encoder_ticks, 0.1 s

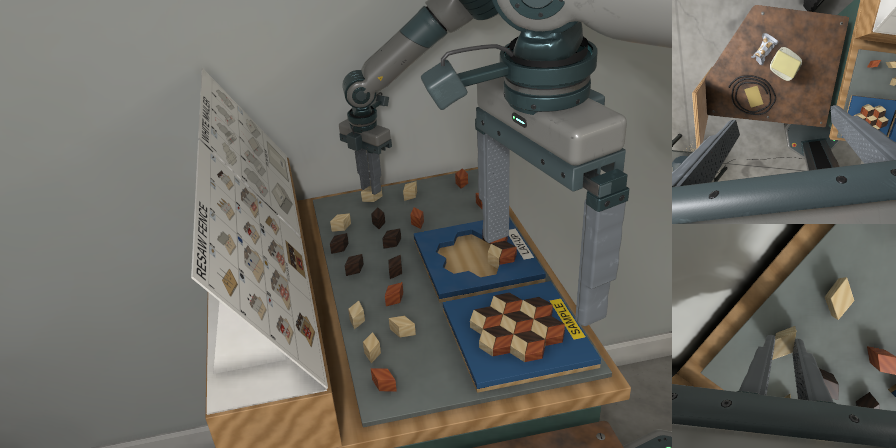R joints 60 81 -97 67 -78 54 -39, 413 -774 56, 0 0 -100, -36 93 0, 26. L joints 121 31 -102 82 -65 98 -130, 647 197 549, 0 0 -100, 0 -100 0, 128. Torso joints 926. Base. Camera 965 610 955, -26 -79 -56, -91 39 -13
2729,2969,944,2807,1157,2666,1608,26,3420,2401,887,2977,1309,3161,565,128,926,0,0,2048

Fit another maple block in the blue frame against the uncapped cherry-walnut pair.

2759,3011,960,2887,1111,2703,1566,14,3420,2402,887,2979,1309,3161,565,128,926,0,0,2048
